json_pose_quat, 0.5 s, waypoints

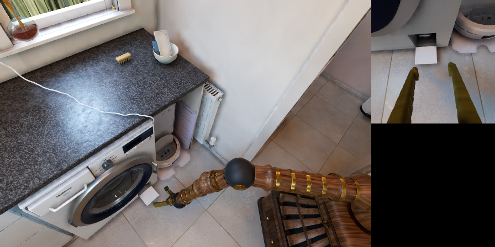R 1047 -200 132, 36 -29 -89, -64 -77 -1, 110. Camera 1001 256 1712, -6 -59 -81, -100 -2 9
{"arm": {"position": [1.047, -0.200, 0.132], "rotation": [0.076, 0.914, -0.329, 0.226], "gripper": 0.110}}

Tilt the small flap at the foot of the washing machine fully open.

{"arm": {"position": [1.035, -0.205, 0.159], "rotation": [0.078, 0.918, -0.318, 0.222]}}
